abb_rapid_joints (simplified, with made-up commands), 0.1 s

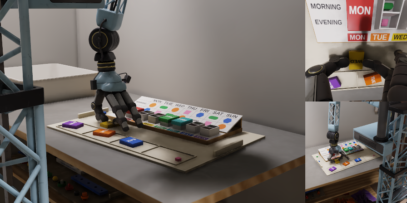R joints -10 66 16 118 84 -19 31, 502 186 820, -1 -8 -100, -14 -99 8, 34, tips 0 -30 158, 30 112 167, 0 27 159, -30 113 167. Torso joints 742. Camera -504 -773 1199, 77 60 -22, 61 -79 0
MoveAbsJ [-10.2,66.2,15.6,118.3,84.0,-18.5,31.3], v10, fine, tool0;
g_MoveTo 33.8;
Set_thumb [0.0,-29.9,157.9];
Set_index [30.3,111.9,166.8];
Set_middle [0.0,27.2,159.4];
Set_ring [-30.3,112.5,166.6];
Set_torso [741.8];

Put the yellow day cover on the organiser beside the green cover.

MoveAbsJ [-10.2,63.8,15.2,119.7,85.9,-18.0,24.6], v100, fine, tool0;
g_MoveTo 30.1;
Set_thumb [0.0,-29.3,157.4];
Set_index [30.3,110.7,167.9];
Set_middle [0.0,24.3,159.2];
Set_ring [-30.3,110.7,167.7];
